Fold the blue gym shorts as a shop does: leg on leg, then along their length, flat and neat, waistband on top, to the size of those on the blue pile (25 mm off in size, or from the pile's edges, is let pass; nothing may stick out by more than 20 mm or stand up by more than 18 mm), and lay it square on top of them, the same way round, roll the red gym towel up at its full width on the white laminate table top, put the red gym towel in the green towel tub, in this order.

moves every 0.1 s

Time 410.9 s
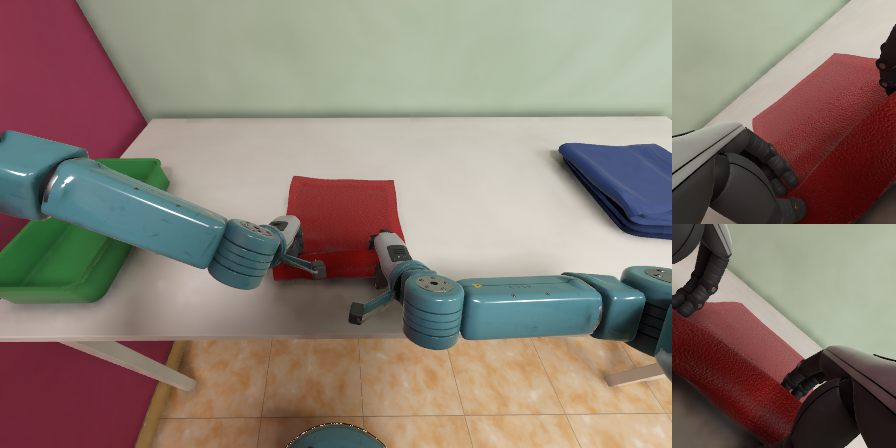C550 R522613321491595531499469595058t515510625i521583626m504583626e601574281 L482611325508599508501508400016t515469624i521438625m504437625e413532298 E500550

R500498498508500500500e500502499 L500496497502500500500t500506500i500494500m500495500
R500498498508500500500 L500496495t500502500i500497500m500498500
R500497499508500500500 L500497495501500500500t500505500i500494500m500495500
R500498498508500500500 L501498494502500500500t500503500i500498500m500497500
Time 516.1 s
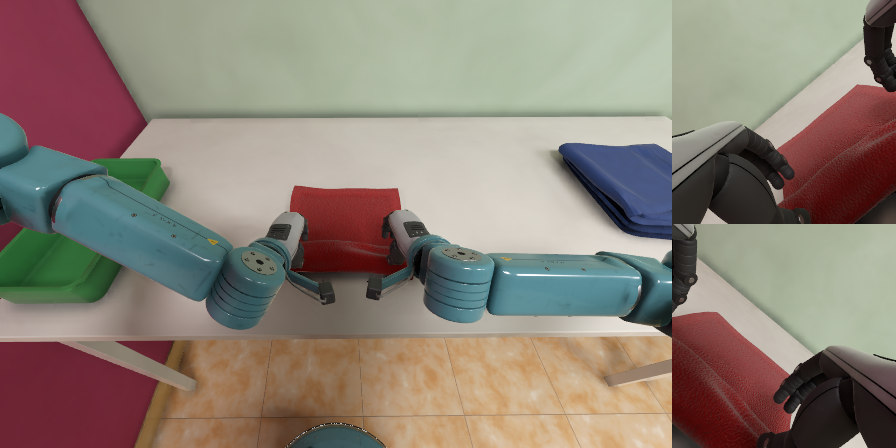C550 R528603326491595530499470595033t515523624i521571625m504571625e606567282 L485603324508595530500530405033t515477624i521429625m504429625e415534299 E500550

R500500512485500500500m500501500 L500500512485500500500m500499500
R500500514485500500500t500498500i500501500m500502500e496486511 L500500513485500500500i500499500m500498500
R500500515485500500500i500501500m500501500 L500500515485500500500i500499500
R499501516485500500500i500502500m500501500 L500501516485500500500t501501500i500499500
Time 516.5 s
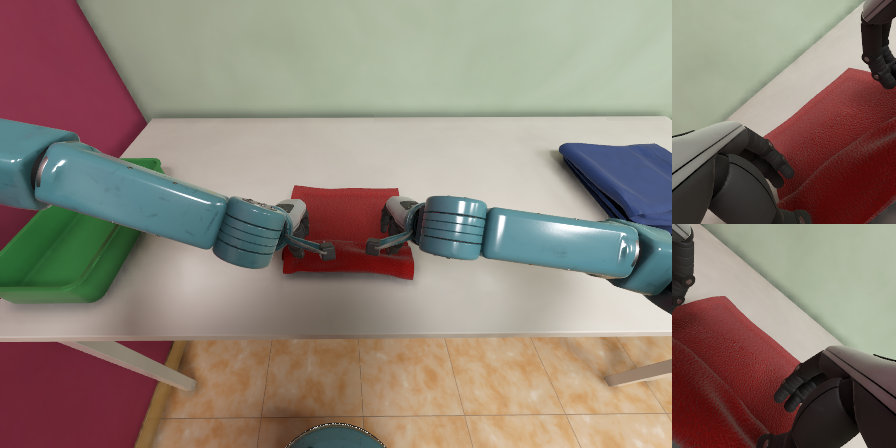C550 R528603331492599506499494600036t515521624i521572625m504573625e604561286 L485603328508600506500506400036t514478624i521428625m504427625e413530298 E500550

R500501517485500500500 L500501517485500500500i500499500
R500502517486500500500 L500501517486500500500e505493501
R500501511491500500500 L500501511491500500500
hold
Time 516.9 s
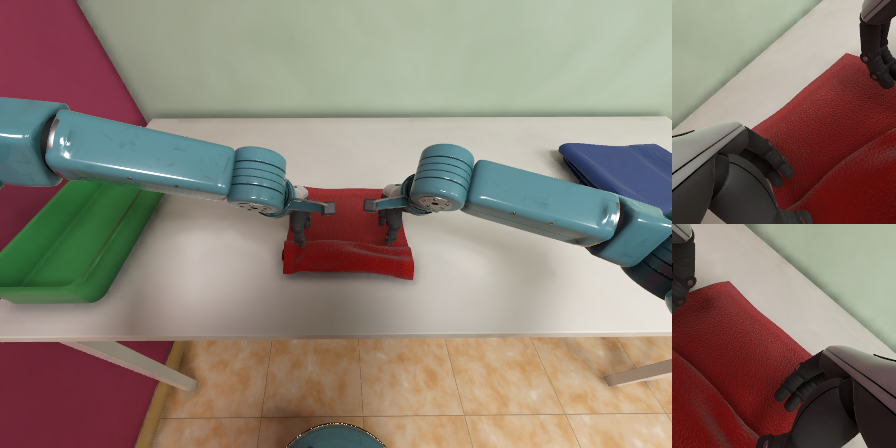C550 R528604336492599487499513599037t515521624i521574625m504573625e600559290 L485604334508599487500487401037t515479624i521427625m504427625e414528298 E500550

hold
hold
R500501499i500499500 L500502501
R500503497501500500500 L500503501
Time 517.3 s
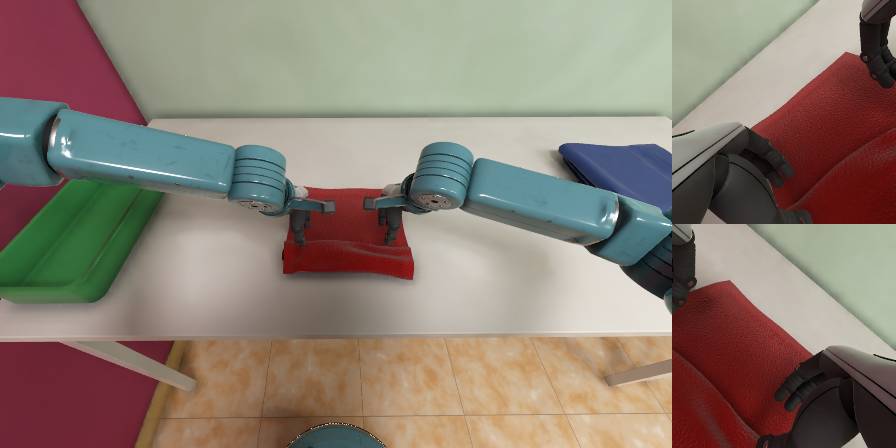C550 R528604336492599487499513599037t515521624i521573625m504573625e600559290 L485604334508599487500487401037t515479624i521427625m504427625e414528298 E500550

R500504495 L500505501501500499500
R500506493502500501500 L500507501502499499500
R500508492 L499509501502499500500
R500509493502500500500 L500509501502500500500i500501500
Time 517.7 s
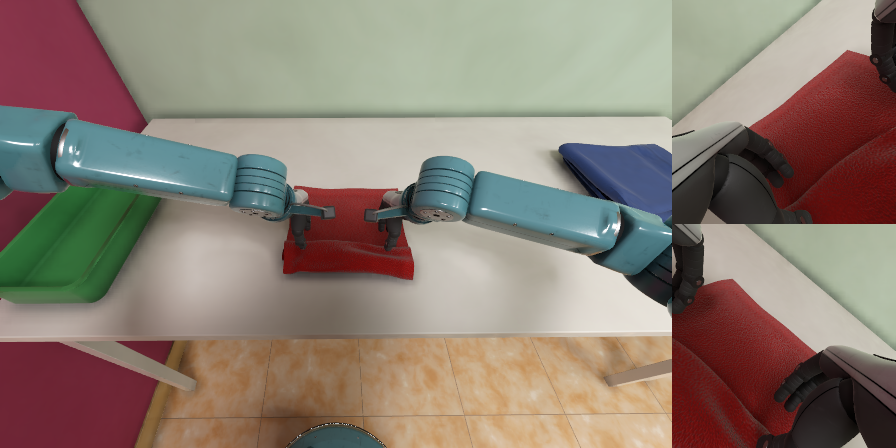C550 R528607334491599489499511599037t515521624i521573625m504573625e601560288 L485607335509599489501489401037t515479624i521427625m504427625e414530298 E500550

R500510494502500500500 L500510500502500500500
R500510495t501501500m500499500 L500511499
R501509497501500500500 L500510498501500500500
R500509498 L500509498
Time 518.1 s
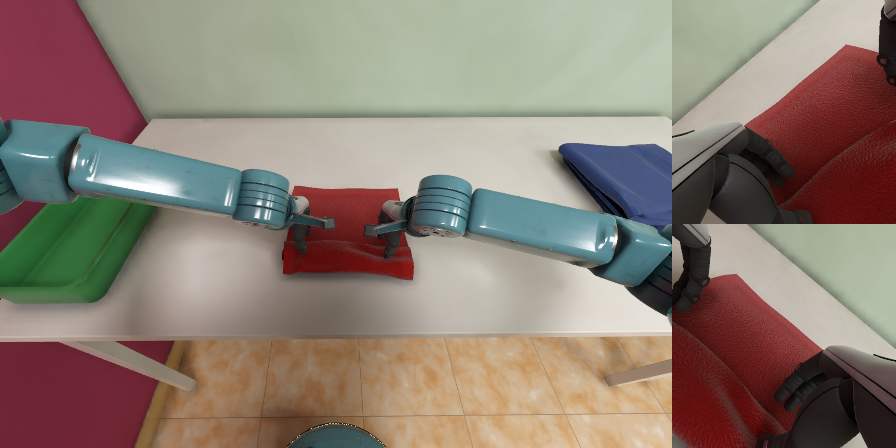C550 R528611332491599492499508600036t515521624i521573625m504572625e602563287 L485611335509599491501491400037t515479624i521428625m504427625e414533298 E500550

R500508498 L500507498m500501500
R500505499 L500505499
Rt500499500
R500501500 L500501499
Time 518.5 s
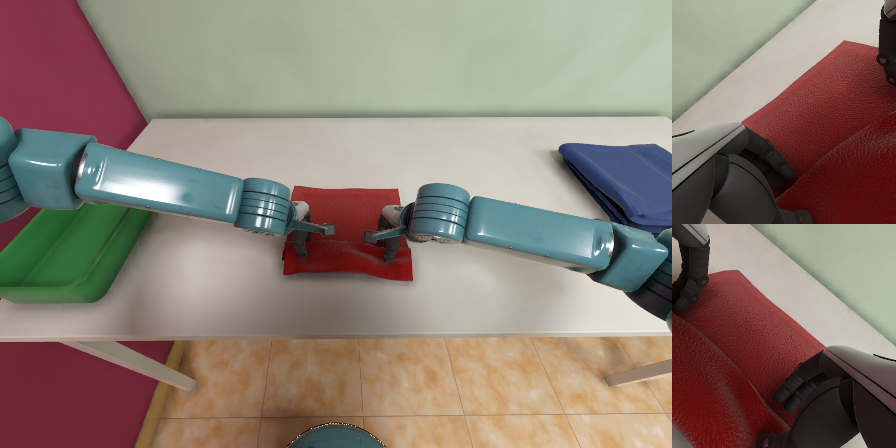C550 R528613331491599492499508600035t515522624i521573625m504572625e602564286 L485613334509599491501491400036t515479624i521428625m504428625e415535299 E500550

hold
Lt500499501
Rt500501500i500498500m500499500 Lt500498500i500501500m500501500
R500501499t500504500 Lt500497500i500503500m500502500
R499501498t500502500m500498500 L500501499i500502500m500502500
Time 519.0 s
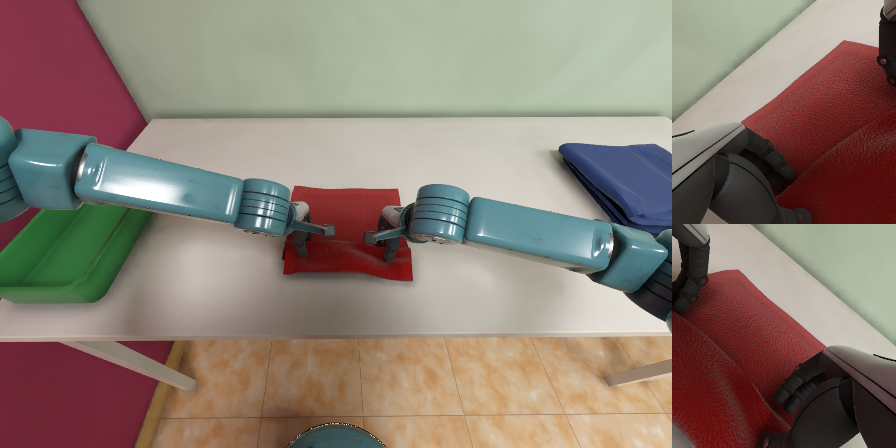C550 R528613331491599492499508600032t515524624i521571625m504571625e602564286 L485613334509599491501491400033t515477624i521430625m504429625e415535299 E500550

R499501498499500500500t500503500i500498500m500499500 L500501498t500497500i500502500
R500501498t500507498i500495499m500497499 L500501498499500500500t500492498i500504499m500502499
R500501498499500500500t500500499i500499500m500499500 L500501498t499500500i500501500m500501500
Rt500504500i500498500m500498500 Lt500497500i500503500m500502500e502497501
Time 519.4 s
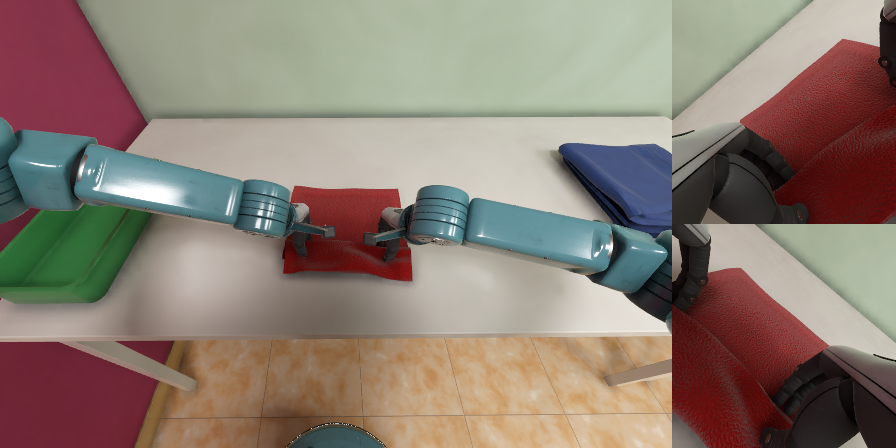C550 R528614330491599490499510600026t515527623i521568625m504569625e602564286 L485614333509599491501490400027t515473624i521432625m504431625e414535299 E500550

R500501499499500500500t500498501 L500500499499500500500t500502501i500500501
Ri500499500m501500500 L500500499t500499500i500501500m500501500
R500500500498500500500t500505499i500496499m500497499 L500500499499500500500t501492498i500506498m500503499
Rt500503500i500496500m500496500 L500500499498500500500t501486496i500510497m500505498
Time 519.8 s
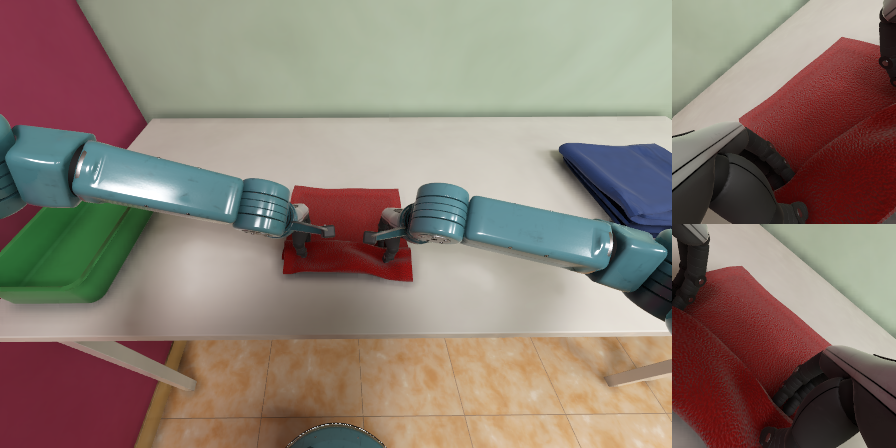C550 R528614330491599488499512599022t515529624i521565625m504567625e602564286 L485614332509599489501489401019t516469623i521436624m504433624e415534299 E500550

R500500500498500500500 Lt501487497m500505499
R500500500498500500500t500502501i500497501m500497501 L501500500498500500500i500506499
R500500500498500500500t500501500i500499500m500501500 L500500500498500500500t500494499m500503500
R500500500498500500500t501507498i500495498m500498499 L500500500498500500500t500493498i499505499m500503500
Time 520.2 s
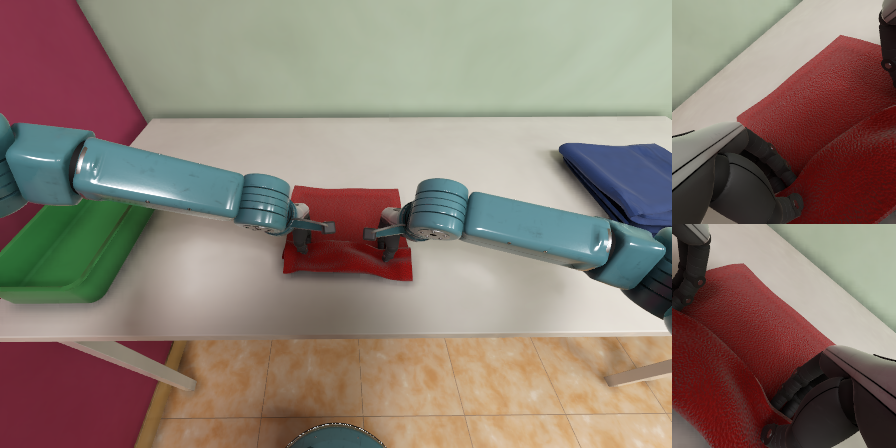C550 R528614330491599485499515599017t515531624i521562625m504565625e601564287 L485613332509599486501486401008t516462622i521441624m504437624e415533299 E500550

R500500500498500500500t501514496i500491497m500495498 L500501500498500500500i499506499m500504500
R500500500498500500500t501514496i500491498m500494499 L500501500498500500500t501492497m500504499
R500500500498500500500m500496499 L500501500497500500500i500507498
R500500500498500500500i499494498m500497499 L500500500t501491497m500504499
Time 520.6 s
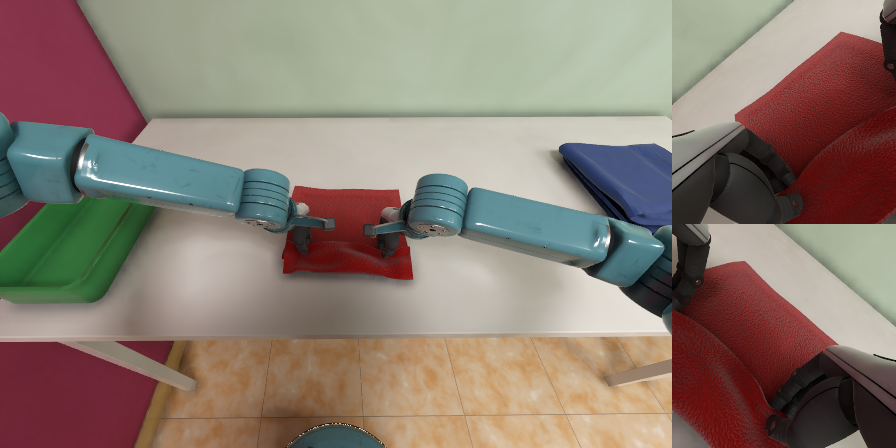C550 R528614330491598483499517598003t516540622i521558624m504559624e601564287 L485613332509598483501482402007t515462622i521442624m504439624e415533299 E500550

Rt500507498
Rt501508498i499493498m500498500
Rm500498500
Rt501508497 Li500507498
Rt501509497i500491497m500497500
Lt501490497
hold
Rt501510497m500497499 Lm500503499
Ri499491497 Lm500504499
R500500500
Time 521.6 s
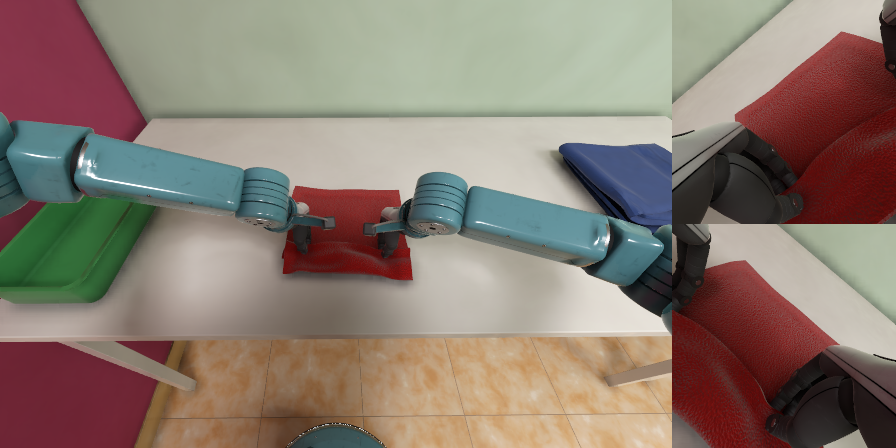C550 R528613330491598482499518598001t516541623i521558625m504556624e601564287 L485613332509598482501482402006t516462623i521443624m504441624e415533299 E500550

Ri500490497m500497499 Li499507498
Rt501510496 Lt501489497
Rt501511496m500496499
Ri499490496 Li500508497m501504499
L500500500499500500500t501489496
R500499500499500500500 Lt501488496i500509497
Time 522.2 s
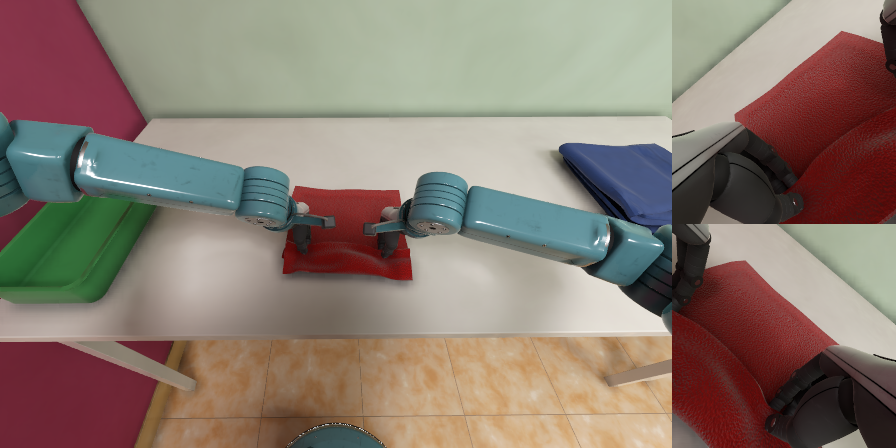C550 R528613330491598482499518598000t516541623i521557625m504555624e601564287 L485613332509598482501482402005t516462623i521443625m504441625e415533299 E500550

R500498500497500500500 L500499500498500499500m500505499
R500496499496500500500 L500497499496500499500
R500495499495500500500e498493504 L500496499494500500500
R500495498494500500500 L500496498493500500500i499509497
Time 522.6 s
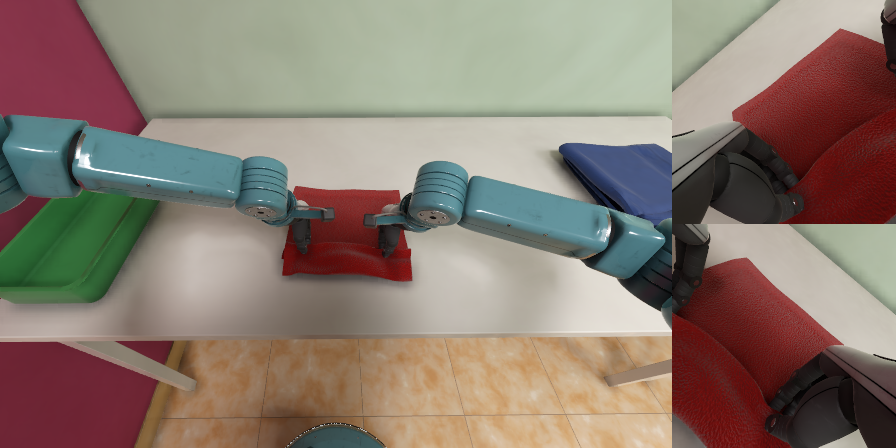C550 R528612329491597476499524597000t516541623i521557625m504555624e600562288 L485612332509596475501475403004t516462623i521444625m504442625e415532299 E500550

R500495498492500500500 L500496498492501500500t501487495m500504498
R500496497491501500500 L500496497491501500500
R500496496491500500500 L500496496491500500500
R500497495491500500500 L500497495492500500500
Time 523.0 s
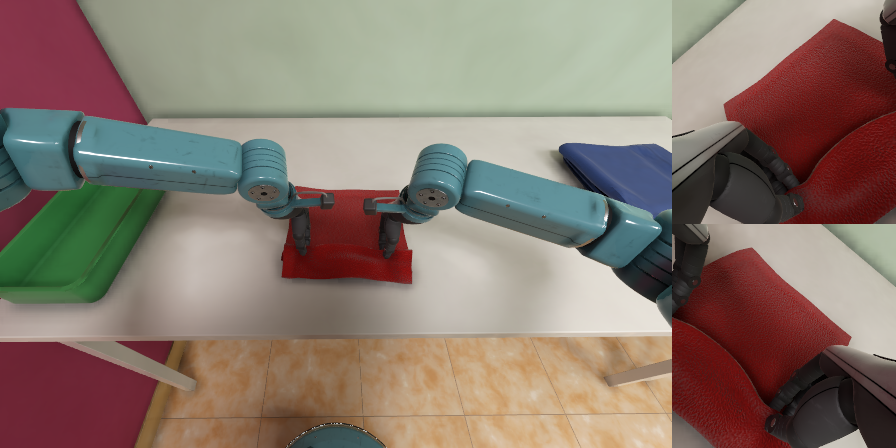C550 R528610327491593463499537593000t516540623i521557625m504555624e599560290 L485610330509593463500463407004t515463624i521445624m504443624e416532299 E500550

R500498495492500500500i499490497 L500497495493500500500
R500499496494500500500 L500499496494500500500
R500499498496500500500 L500499497495500500500
R500499499t501513495i499490496m501497499
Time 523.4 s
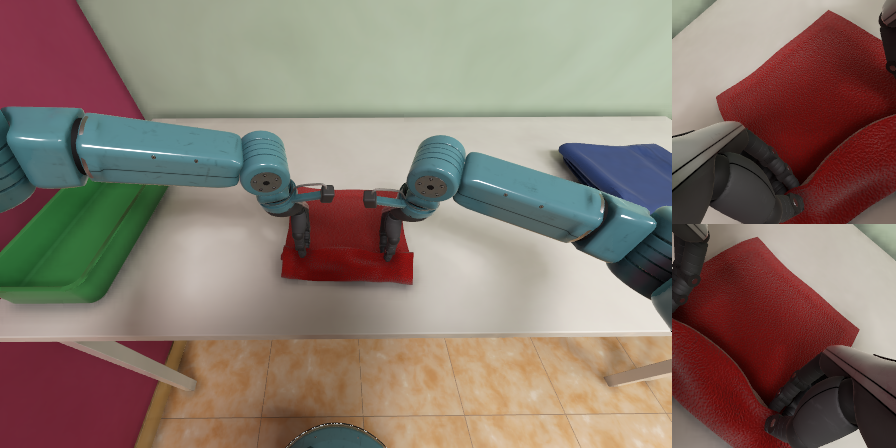C550 R528609325491589456500544590000t516540623i521556625m504554624e598560291 L485609328509589456500456410004t515463624i521445624m504443624e416532299 E500550

hold
hold
hold
R500503502497500500500 L500503502497500500500
R500506503494500499500 L500506503494500500500e507503503
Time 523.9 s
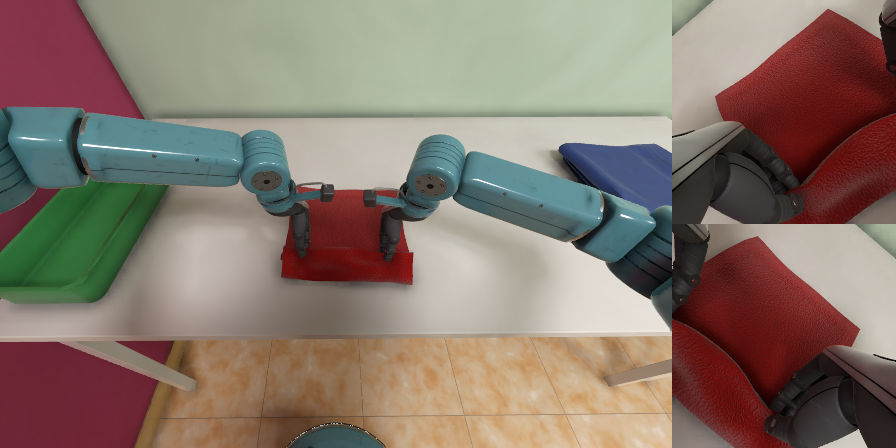C550 R528610325491589455500545589000t516540623i521556625m505554624e597560291 L485610328509589455500454411004t515463624i521445624m504443624e416532299 E500550

R500507504492500499500 L500507504493500500500
R500506504493499500500 L501505504493500500500
R500505504494499500500 L501505504494500500500
R500506504495500500500 L500505504495500500500
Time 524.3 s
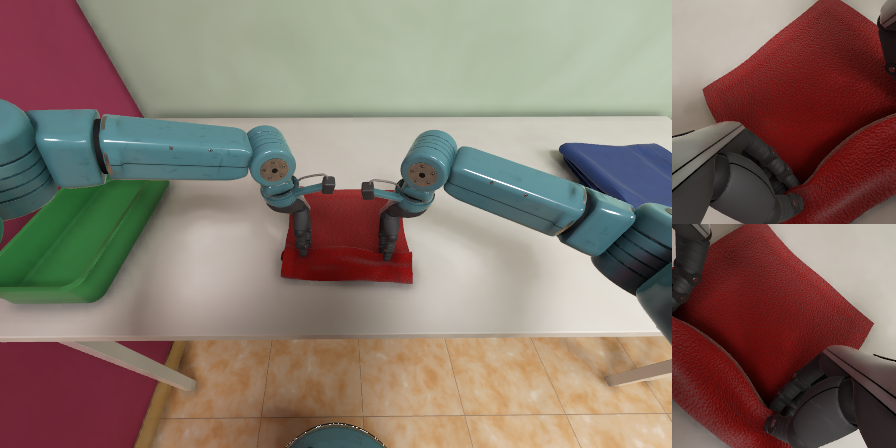C550 R528612327492584446499554584000t516540623i521556625m505554624e594560293 L485611329509584446500446416004t515463623i521445625m504443624e420534300 E500550

R500506505496500500500 L500506504496500500500
R501505505497500500500 L500506504496500500500
R500503503498500500500 L500505503
hold
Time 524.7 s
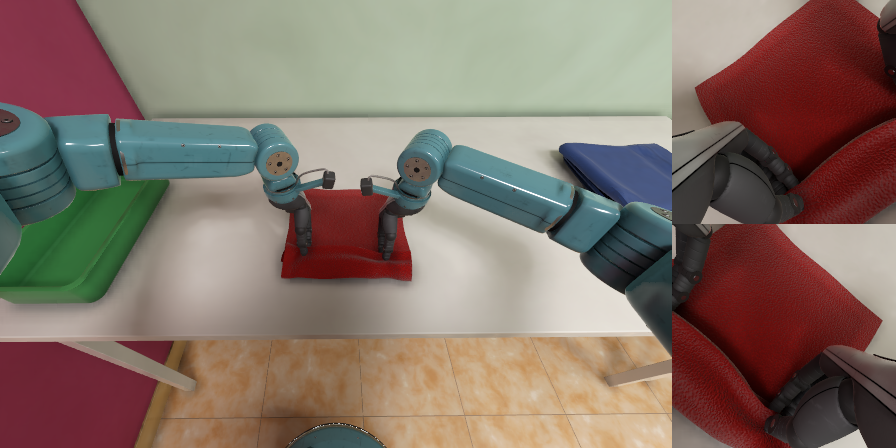C550 R528613328492581442499559581000t516540624i521556625m505554624e592561293 L485613331509581441500441419004t515463623i521445624m504443624e422537301 E500550

hold
hold
hold
R500500500505500500500 L499499500505500500500
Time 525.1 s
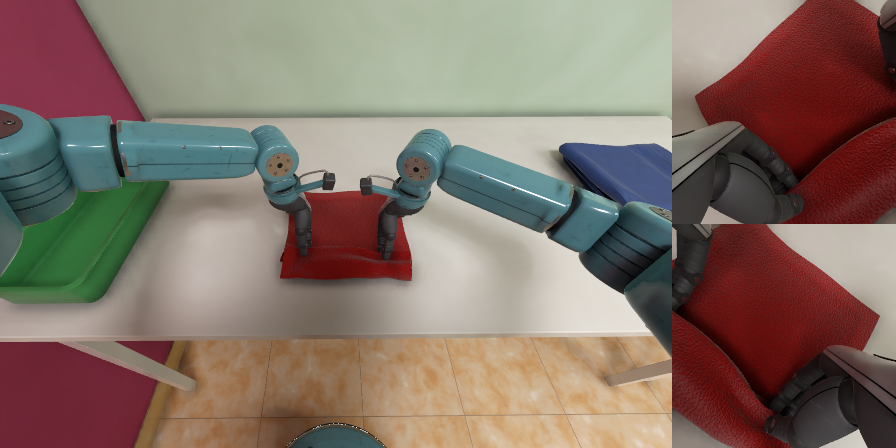C550 R528613328492581442499559581000t516540624i521556625m505554624e592561293 L485613331509581442500441419004t515463623i521445625m504443624e422537301 E500550

R501499500510500500500t500509497i500494498m499500500 L499499500509500500500t501490497i500505498m500502500
R501499500512501500500t500500499i500500499m499504500 L499498500511500500500t500498500i500499500m500499501
R500499501512501500500t499495501i500504500m500506501 L500498500512500500500t500503501i500496501m500497501
R500498501512500500500t499494501i500504500m500506501e510497495 L500498500512499500500t500504501i500496501
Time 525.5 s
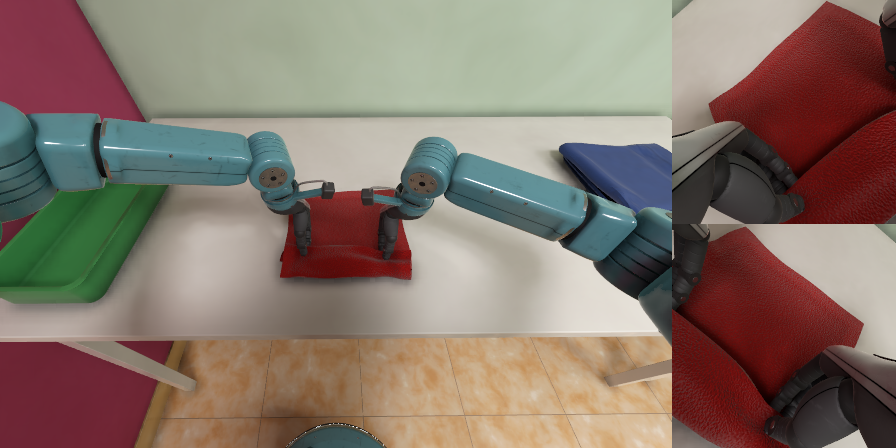C550 R528613329492589455500545589005t516538624i521557625m504557624e596561291 L485613331509589455500454411007t515463624i521442625m504441625e419534300 E500550

R500498500513500500500t499494501i500504501m500503501 L500498500512499500500t500505500i500497500m500498500
R500498500513500500500i500502500 L500497501512500500500
R500498500512500501500t500496500i500502500m500502500 L500498501511500501500t500503500i500498500m500498500e498493499
R500497501508500500500t500496500 L499498501508500501500t500501500
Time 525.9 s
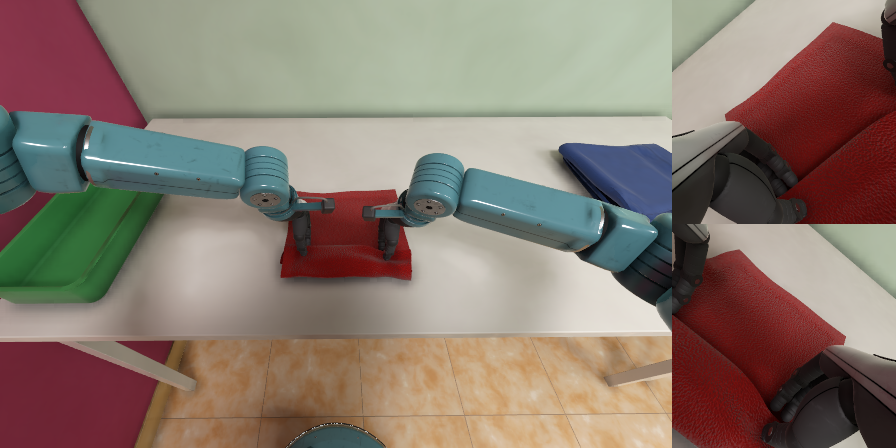C550 R528613330491596472500528596014t515532624i521561625m504561625e600561289 L485613332509595470501470405015t515468624i521439625m504439625e417532299 E500550

R500497502505500500500t500496500i500502500m500503500 L500496501506500500500t500502500i500498500m500498500
R500496503503500500500t500499500 L500495502504500500500
R500495503503500500500t500499500i500503500m500503500 L500494502504500500500t500502500i500497500m500498500
R500493502503500500500 L500493501504500500500m500498500
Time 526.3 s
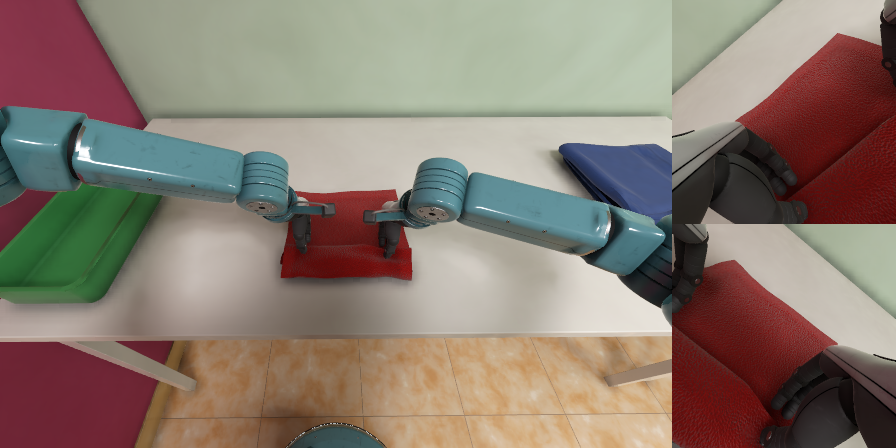C550 R528611331491597478500522598020t515529624i521563625m504564625e600561289 L485611333509597478501477403019t515470624i521436625m504437625e416530299 E500550

R500493501504500500500 L500493500505500500500t500502500m500498500
R500493500506500500500 L500493500506500500500
R500493499507500500500i500501500m500501500 L500493498507500500500i500499500m500499500
R500492499508500500500 L500492498508500500500
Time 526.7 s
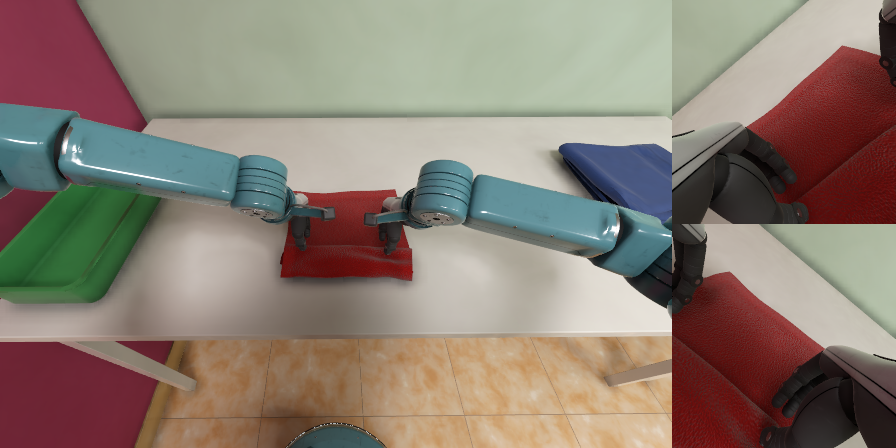C550 R528608331491599486500514599022t515528624i521565625m504565625e601561288 L485608333509599486501486401022t515472624i521435626m504435625e415529298 E500550

R500491499509500500500t500499500 L500491497509500500500t500501500m500499500
R500490498509500500500 L500490497509500500500
R500490498508500500500i500501500m500501500 L500490496509500500500i500499500m500499500e499493499
R500489498508500500500 L500490496508500501500
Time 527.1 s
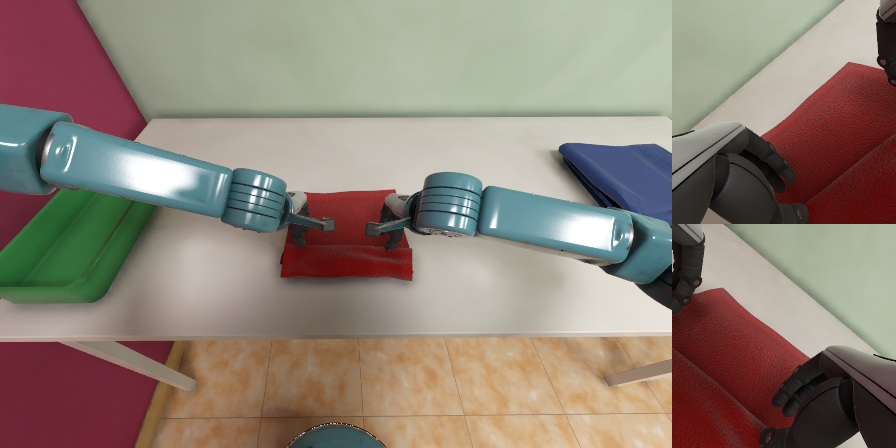C550 R528604331491600499500501600023t515528624i521566625m504566625e603560287 L485604333509600499501499400024t515472624i521434626m504434625e414527298 E500550

R500489498509500500500t500499500 L501489495508500501500t500501500m500499500
R500488498509500500500 L500488494509500500500
R500489498508500500500 L500488494508500500500
R500493499e502496501 L500493496505500500500
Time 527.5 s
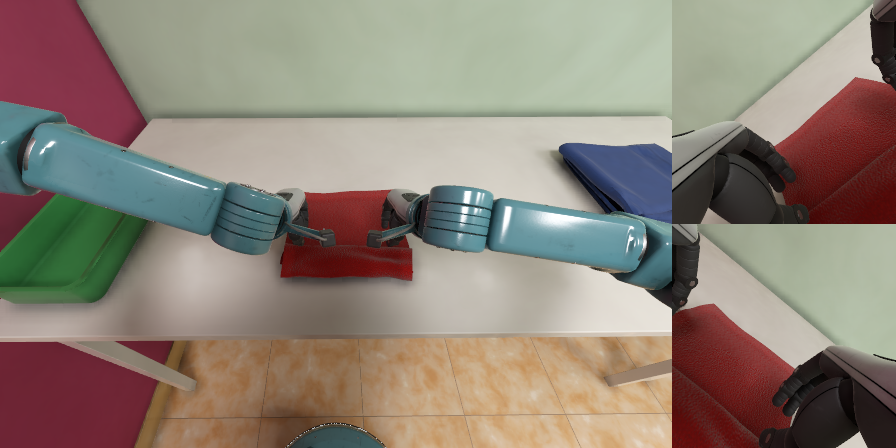C550 R528599331491599512500488599025t515527624i521567625m504567625e605560286 L485598331508599512501512401025t515473624i521433626m504433625e413525297 E500550

hold
hold
hold
R500499500
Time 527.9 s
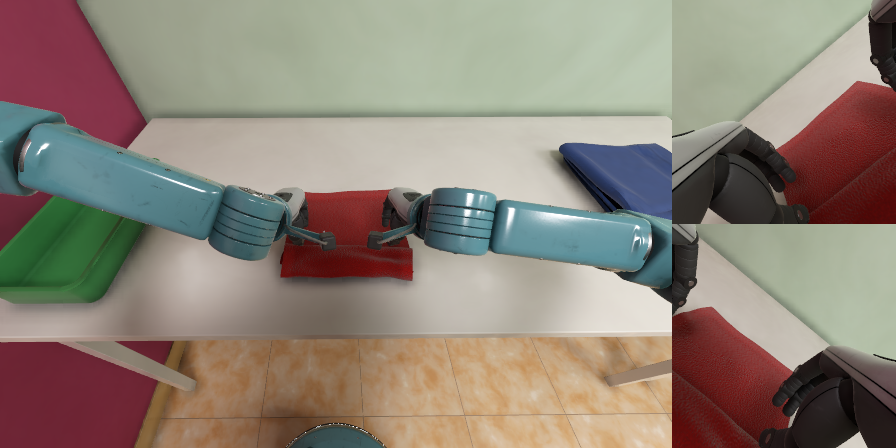C550 R528598331491599513500487599025t515527624i521567625m504567625e605559286 L485598330508599513501513401025t515473624i521433626m504433625e413525297 E500550

hold
hold
R500499500
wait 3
Lt505498501i500495500m500499500
